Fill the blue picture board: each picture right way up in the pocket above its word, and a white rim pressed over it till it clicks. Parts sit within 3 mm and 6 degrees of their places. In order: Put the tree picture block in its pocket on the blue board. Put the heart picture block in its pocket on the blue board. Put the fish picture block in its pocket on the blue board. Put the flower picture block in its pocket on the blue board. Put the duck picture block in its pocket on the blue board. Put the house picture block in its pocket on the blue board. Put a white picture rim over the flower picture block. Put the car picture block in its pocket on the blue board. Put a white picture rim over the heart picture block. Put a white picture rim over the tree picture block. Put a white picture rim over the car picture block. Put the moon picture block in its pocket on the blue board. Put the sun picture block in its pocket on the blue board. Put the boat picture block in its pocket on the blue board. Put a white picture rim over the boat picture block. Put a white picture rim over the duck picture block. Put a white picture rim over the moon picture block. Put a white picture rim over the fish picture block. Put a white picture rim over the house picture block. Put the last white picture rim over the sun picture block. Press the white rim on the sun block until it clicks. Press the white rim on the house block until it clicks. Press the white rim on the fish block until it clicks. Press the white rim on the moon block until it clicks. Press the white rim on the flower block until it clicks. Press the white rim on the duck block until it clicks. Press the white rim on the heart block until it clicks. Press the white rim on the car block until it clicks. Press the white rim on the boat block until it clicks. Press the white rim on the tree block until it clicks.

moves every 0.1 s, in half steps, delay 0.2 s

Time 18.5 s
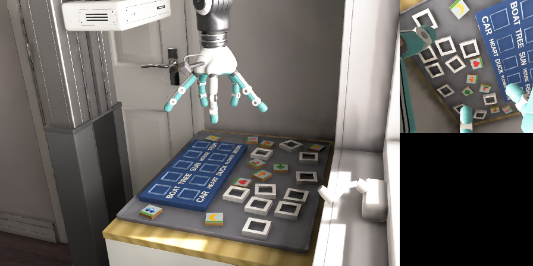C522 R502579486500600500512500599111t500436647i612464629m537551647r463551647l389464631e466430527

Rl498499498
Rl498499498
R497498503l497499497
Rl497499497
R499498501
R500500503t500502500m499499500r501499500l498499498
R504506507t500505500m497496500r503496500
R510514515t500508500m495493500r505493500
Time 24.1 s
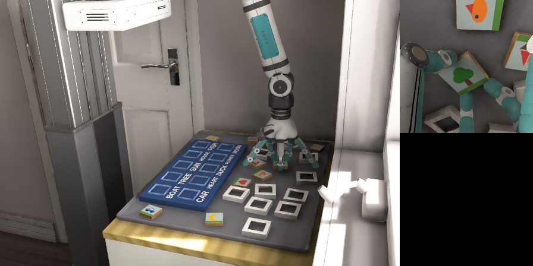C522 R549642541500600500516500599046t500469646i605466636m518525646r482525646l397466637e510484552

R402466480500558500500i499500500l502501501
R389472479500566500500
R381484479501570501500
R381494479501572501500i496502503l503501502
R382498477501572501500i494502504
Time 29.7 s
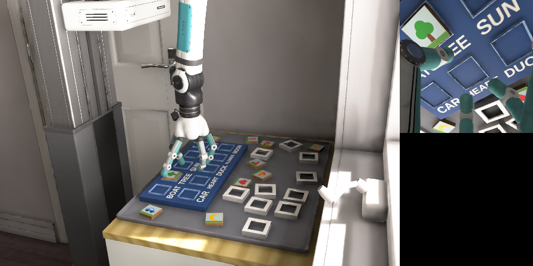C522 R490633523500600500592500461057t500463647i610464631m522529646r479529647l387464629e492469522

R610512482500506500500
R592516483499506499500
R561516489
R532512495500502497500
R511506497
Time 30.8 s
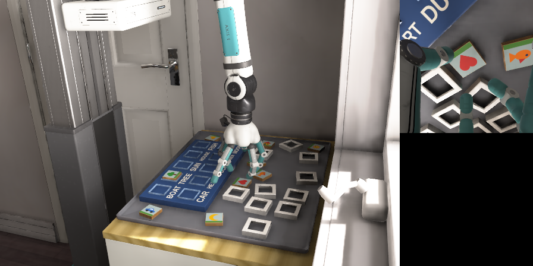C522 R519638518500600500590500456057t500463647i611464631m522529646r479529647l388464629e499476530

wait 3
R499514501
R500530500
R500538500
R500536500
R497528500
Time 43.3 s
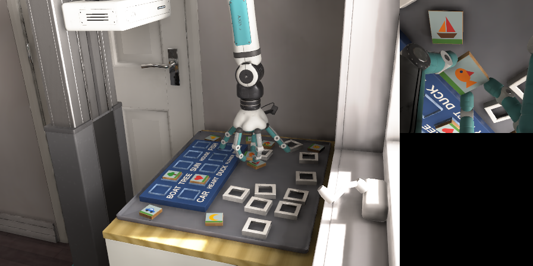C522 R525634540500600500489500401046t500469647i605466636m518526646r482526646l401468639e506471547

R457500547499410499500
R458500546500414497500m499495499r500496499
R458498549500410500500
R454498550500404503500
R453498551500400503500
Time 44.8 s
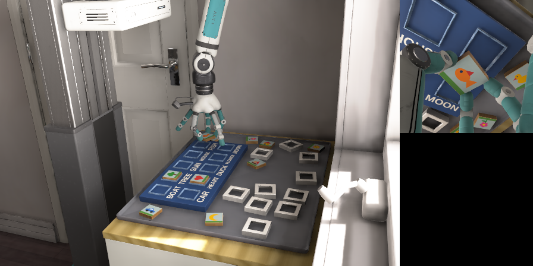C522 R491635582500600500556500583046t500469647i605466636m518525646r482525646l401468640e511472583

R486512511500474500500
hold
R497500500
hold
hold
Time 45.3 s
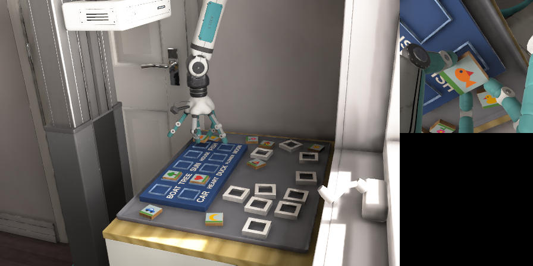C522 R488638585500600500535500594046t500469647i605466636m518525646r482525646l401468640e511476589

R499498499500500500500
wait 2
R497500500
R497506500500498500500r499497500
R497514497m501496499
R497516497500498500500t500505498i501500499l499500499
R499516499l498500499
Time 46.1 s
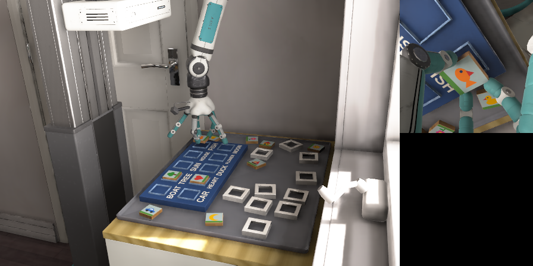C522 R488639585500600500534500594047t500469647i605466636m518526646r481525647l401468640e511478589

R497514500i502500498r500497499
R497510500i499500500l497499499
Ri498501501m500497499l498499499
Rm500497500r499498500
Rl496499497
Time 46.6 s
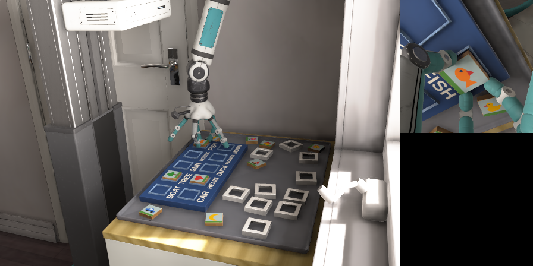C522 R488642585500600500534500594046t500469647i604466636m519525646r481525646l397466637e511481589

hold
hold
Rt500503499m500499500r500499500l499500500
Rt500501500m501500500r501500500l504501503
Rt500499500r500501500
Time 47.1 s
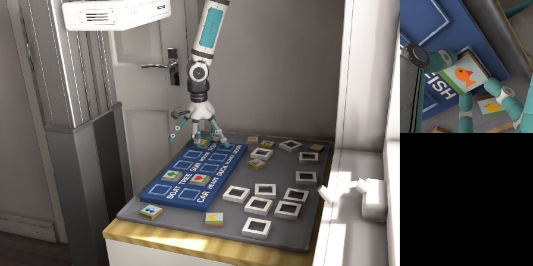C522 R488642585500600500534500594047t500468647i603467637m518525646r481525646l394466635e511481589

Rm501501500r499501500l504501503
Rt500499499m501502500r499502500l502500502
Rr498502500l501500501
Rt500496500m503505501r496505501
Rm504506501r496506501
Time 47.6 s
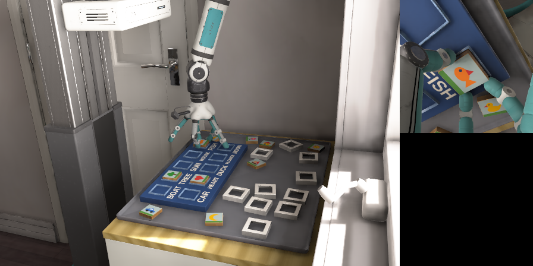C522 R488642585500600500534500594049t500466647i603467637m519525645r481525645l398467639e512481589

Rt500498500m505506501
Rt500499500i502499498m503503501r500501500l497499498
R499492499i506498496m500500501l493498494
R499482499i507498495m499499500r501499500l494498495
R503472500500502500500i506498495l496499497
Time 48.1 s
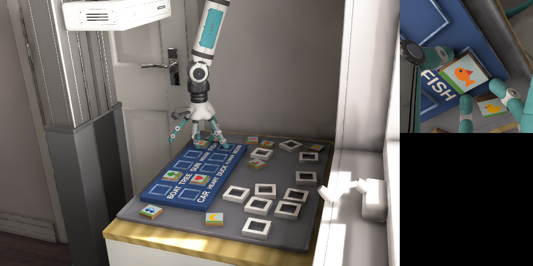C522 R488642585500600500534500594059t500463647i605466635m523530647r478530646l397466638e511481589

R511462503501506499500i503499497l496499497
R528462508500514500500t500501499i504499496l496499497
R554472516500524500500i502499498l496499496
R579484525500534500500i502499498l496499496
R598492531500544500500i502499498
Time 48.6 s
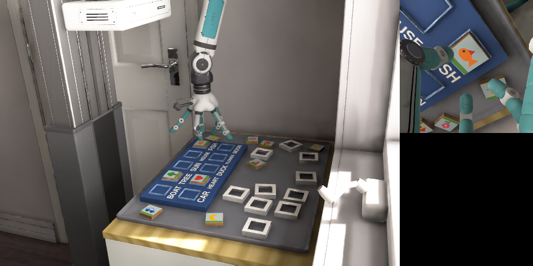C522 R494634587500600500543500590057t500464646i609465632m522529646r479529646l392465634e509471590

R608498533500548500500i504499496l493497493
R609504534500550500500l492497493
R602510530500546500500
R588514527501540499500i502499498l496499496
R565516519500530497500l499500499
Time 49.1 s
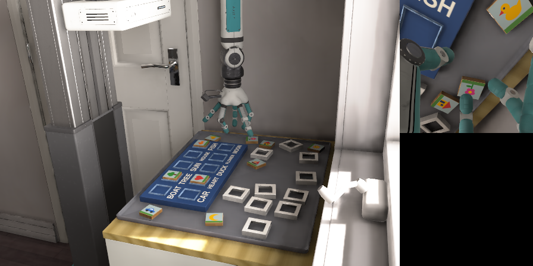C522 R522635596499600500577501564057t500464646i609465633m522529646r479529646l388463630e509471593

R538514512500518497500
R518508507501508499500i504499496
hold
R499500499500500500500
Ri502499498
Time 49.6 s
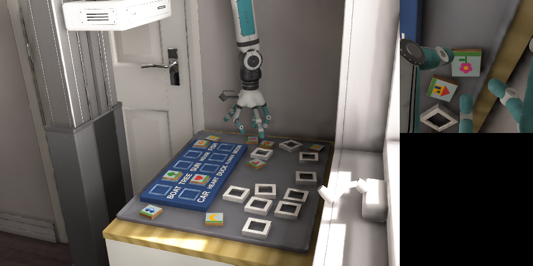C522 R533638599500600500586500551057t500464646i609465633m522529646r479529646l387463629e510476594

hold
hold
R496510499i504499496
R496522499500502500500
R496530499
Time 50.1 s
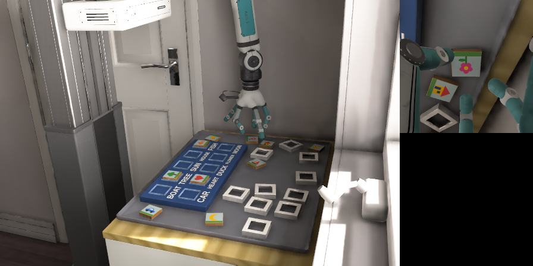C522 R532639599500600500586500551057t500464646i609465633m522529646r479529646l387463629e510477594

R499528499i502499498
R499520499
R499512499
R494504500i504499496
R489500500
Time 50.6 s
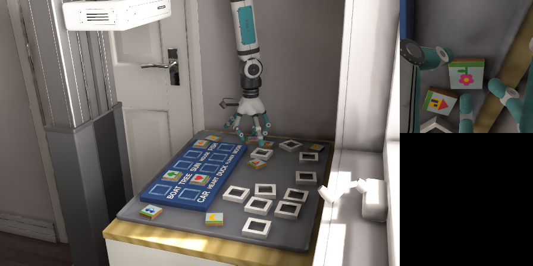C522 R532645599500600500586500550057t500464646i609465633m522529646r479529646l387463629e511483594

R477500500
R467500502i502499498
R462498502
R458498503
R460498503i504499496r500500501
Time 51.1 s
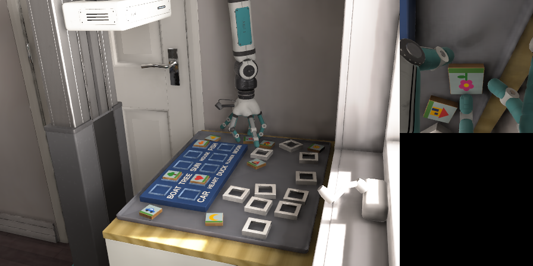C522 R526646599500600500586500550057t500464646i609465633m522529646r479529646l387463629e510482595

R466498500500500503500
R477502500
R492506500i502499498
R496506499
hold
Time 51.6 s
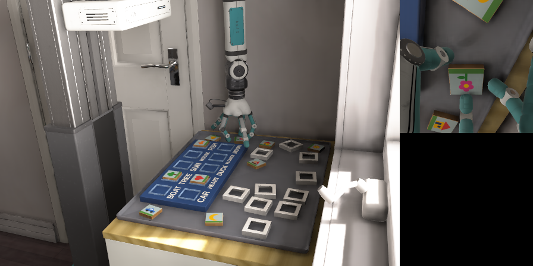C522 R520646600499600500586501550057t500464646i609465633m522529646r478530647l387463629e510482597

Ri504499496
hold
R497496500
R497484500i502499498
R499472499499500501500
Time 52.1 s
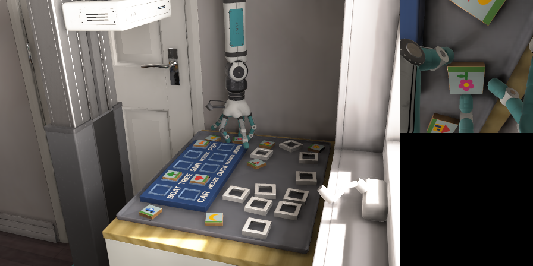C522 R520647600498600500586502550057t500464646i609465633m522529646r478529647l387463629e510483597

R499466499
R497466497i504499496
R499472499500508500500
R496482496500518500500
R497490492500540500500i502499498
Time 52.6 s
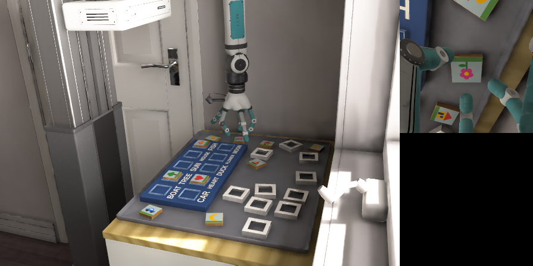C522 R520639600498600499587502549057t500464646i609465633m522529646r478529647l387463629e509475597

R497496489499562499500
R496498484497582500500
R493498479496596501500i504499496
R494496477496602501500
R496496482496604499500
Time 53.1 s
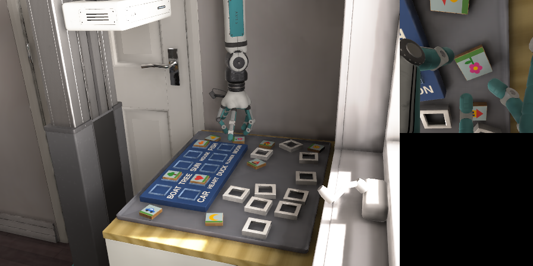C522 R519638597497600499599503490057t500464646i609465633m522529646r478529647l387463629e509474594

R499498493496602499500i502499498
R503498503496600499500
R506498508496600499500
R504498510497598497500i504499496
R504498510497590497500
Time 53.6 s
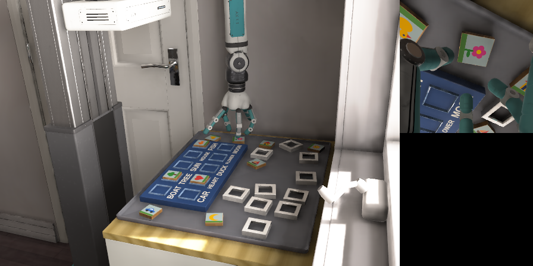C522 R520638596497600499551501414057t500464646i609464633m522529646r478529647l387463629e510474593

R503498511497578497500
R503498511499554499500i502499498
R503498511499532499500
R501498507499516499500
Ri504499496
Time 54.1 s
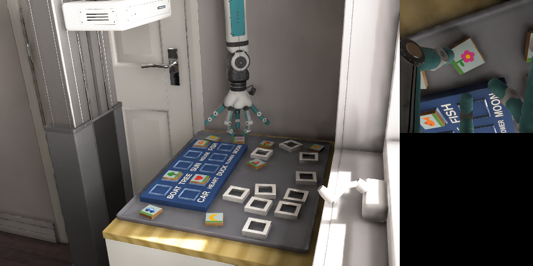C522 R521638599498600500493499400057t500464646i609465633m522529646r478529647l387463629e509474595

hold
hold
R497512500i502499498
R497528500
R497536500501500499500
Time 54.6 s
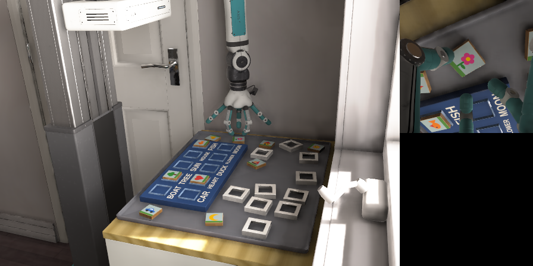C522 R521639599498600499490499401057t500464646i609465633m522529646r478529647l387463629e509475596

R499536499i504499496
R497528497
R496520499
Ri502499498
hold
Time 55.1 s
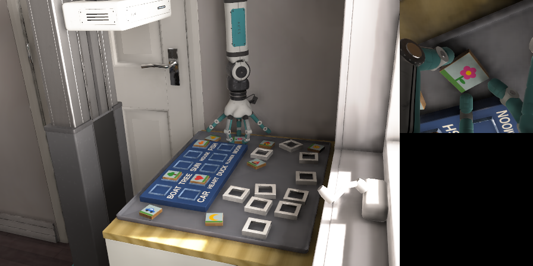C522 R521647599499600500490499401057t500464646i609465633m522529646r478529647l387463629e510483596

R499502499
Ri504499496
hold
Rm499500501r501498500
Rt500504501m497497501r503496500
Rt500508501m495494501
Rt500504500m497496500r503496500
Rt500505500m497495500r503496500
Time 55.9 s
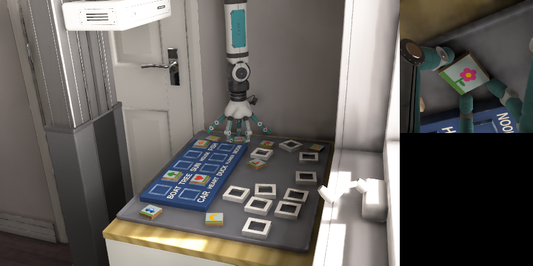C522 R521647599499600500490499401053t500466647i609465633m520529647r480527647l387463629e510483596

Rt500503499m499498499r501498499
Rt500506498i502499498m498496498r502497498l504501504
Ri499500501l506502505
Rt500506498i498501502m498496499r502496499l506502505
Ri497501502l505502504
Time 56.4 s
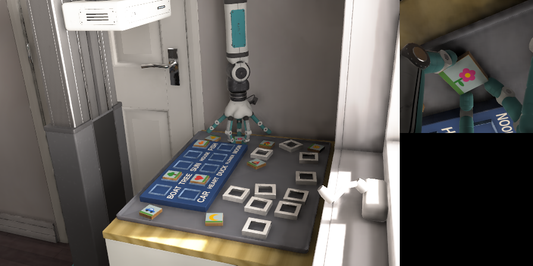C522 R522647599499600500490500401047t500469647i609465633m518526646r482525647l388464630e510484596

R494500497l506502505
R494490497
R494478497i496501503l506502504
R496466496500492500500i494502504l503501502
R496458490500482500500
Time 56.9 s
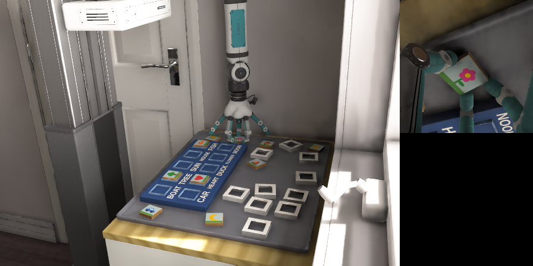C522 R521646599499600500490500401046t500469647i605466635m518526647r482525647l397467637e510482596

R488456480501462499500r501496498l502501501
R483460469503440494500
R481466462501426496500
R481472459500420500500
R480480458499416501500
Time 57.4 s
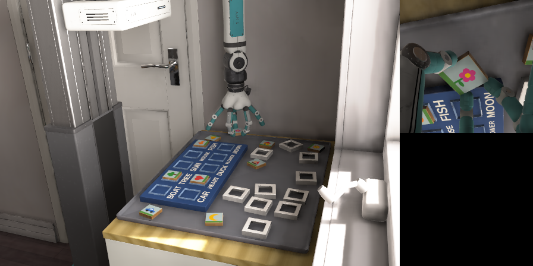C522 R519636594501600501524500403046t500469647i599468639m518526647r482525646l401468640e509471591

R478490456499414501500
R478496456497414500500
R480498455497412500500
R478498454499408499500
R475500451499400499500
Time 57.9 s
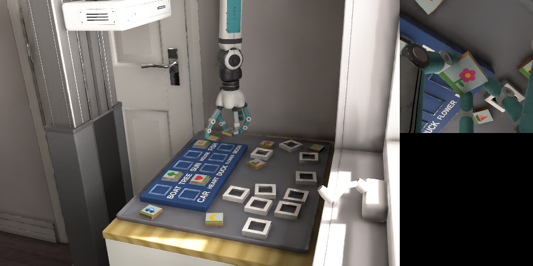C522 R514633584500600501584501445046t500469647i599468639m518526647r482525646l402468640e510469582

R475500451500402500500
R478498454500406500500
R477498455500410500500
R478500456499412499500
R478502456499410499500
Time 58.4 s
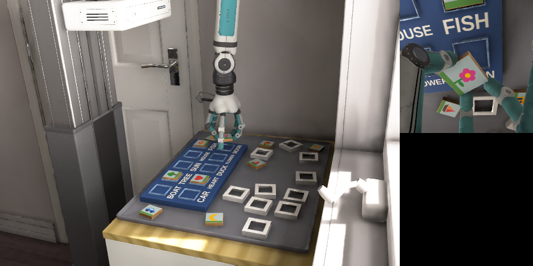C522 R508633571500600501596500527046t500469647i599468639m518526647r482525646l402468640e510469569

R477506458500412500500
R480512461500420500500
R483516466500432500500
R488514478499454501500i499500501m499495498r500496499
R493510487499474499500
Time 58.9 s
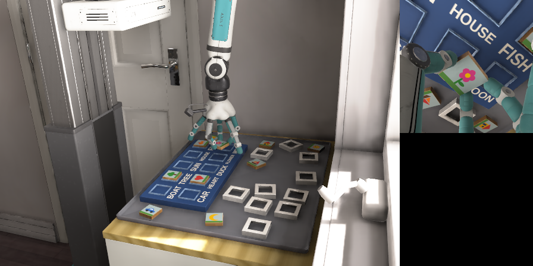C522 R503635561500600501550500587046t500469647i599468639m518526647r482525646l402468640e509472558

R496504496499490499500
R496500499
hold
hold
hold
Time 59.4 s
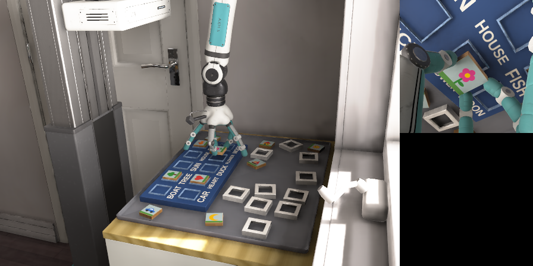C522 R502637558500600500535500594046t500469647i599468640m518525646r481525646l402468640e509473557

R497508500500498500500m500496499
R497516500500496500500t500505498i501500499m501497499r500497499l499499499
R497518500t500504499i503499498m501497500r500498500l497499498
R499516499i504499497m501498500l496498497
R497514500i505499497l495498497
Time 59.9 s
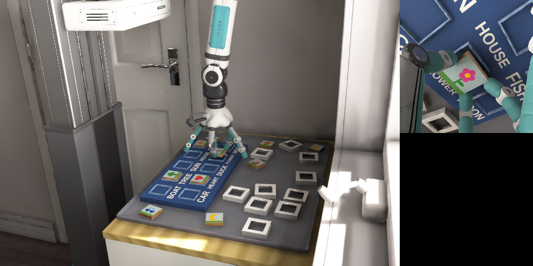C522 R502640558500600500533500594047t500469647i599468640m518526646r481525646l401468639e510476557

R499510499i505499497l495498497
Ri504499497r500498499
Rm500498499l498499498
Ri503499497l498500498
Rt500503499i502499498
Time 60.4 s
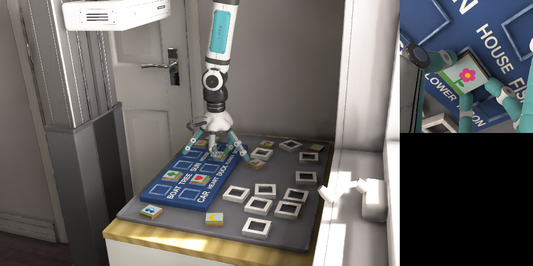C522 R502642558500600500533500594048t500469647i605466636m519526647r481525647l394466635e510478557

Ri502499498l498499498
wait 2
Rt500502499m500499500r500499500
Rt500501500m500500501r501500500l500501501
Rt500499500i500500501m500501500r500501500
Rm501501500r499501500l501501501
Rt500499500l501500500
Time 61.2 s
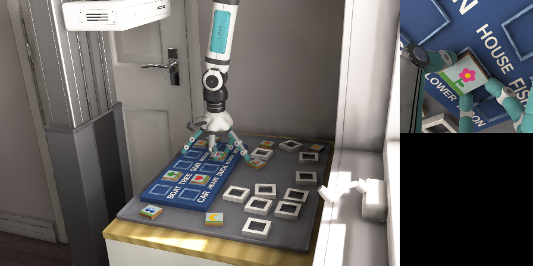C522 R502643558500600500533501594049t500468647i608465633m519527647r481526647l392465633e510478557

Rt500498500m502501500r498501500l501500500
Rt500495500i501500499m503503500r497503500
Rm502503500r498502500
Rm501502500r499502500l498499498
Ri503499497l496499497
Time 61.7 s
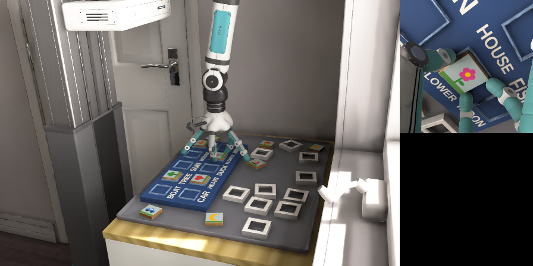C522 R502643558500600500533500594055t500464647i608465634m521529647r479528647l393466634e510478557

R497492500t500501499i503499497l495498496
R497482500i503499497
R499472501500502500500l498499498
R499462507500508500500i502499499
R496462521501524499500l499500499
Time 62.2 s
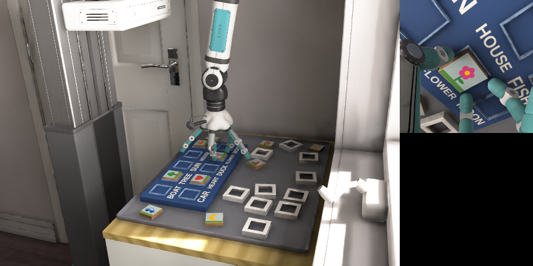C522 R502640559500600500533500594057t500464647i611464630m522530647r479529647l388464630e510475557

R495470537501544499500
R494482552500560500500
R492492562500572500500i501500499
R492498565500578500500
R491500567501580501500
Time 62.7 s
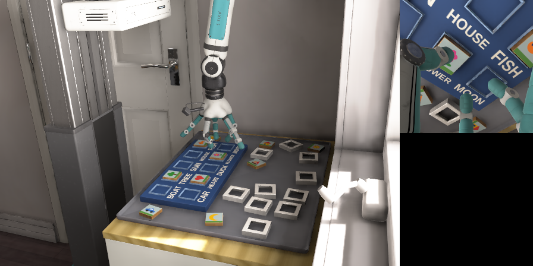C522 R501633568500600500565500576057t500464647i611464631m522530647r479529647l388464629e510469569

R492500568503580500500
R492498568501582499500
R491498567500582500500
R491502567500582500500
R491506567501582499500
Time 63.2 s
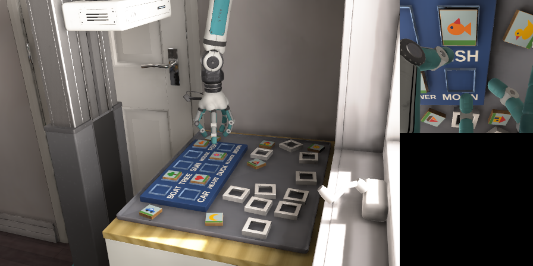C522 R500633586500600500599500513057t500464647i611464631m522530647r479529647l387464629e509469590

R491510561501576499500
R492516554503566500500
R495516540503548500500
R497512525501528499500
R499506513500514500500
